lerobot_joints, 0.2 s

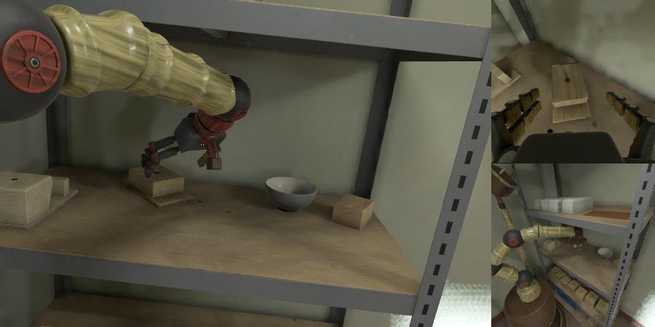R joints -21 -36 78 61 47 63 -81, 475 364 82, 5 71 -70, 100 -8 0, 132. Torso joints 24. Camera 21 -347 345, 67 69 -27, 73 -67 10
{"j1.pos": -21.0, "j2.pos": -36.5, "j3.pos": 77.7, "j4.pos": 61.5, "j5.pos": 46.7, "j6.pos": 63.1, "j7.pos": -81.3, "grip.pos": 100, "t1.pos": 24.2}

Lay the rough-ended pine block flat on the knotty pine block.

{"j1.pos": -15.6, "j2.pos": -41.2, "j3.pos": 77.6, "j4.pos": 65.4, "j5.pos": 47.2, "j6.pos": 61.7, "j7.pos": -79.1, "grip.pos": 79, "t1.pos": 24.2}
